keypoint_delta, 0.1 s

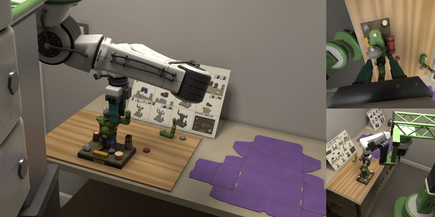R -122 628 1230, 0 100 0, 35 0 94, 47. Base. Camera 1651, 3 43 90, 100 -7 0

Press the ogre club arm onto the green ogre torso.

R501470501498501501503501499 B500500500
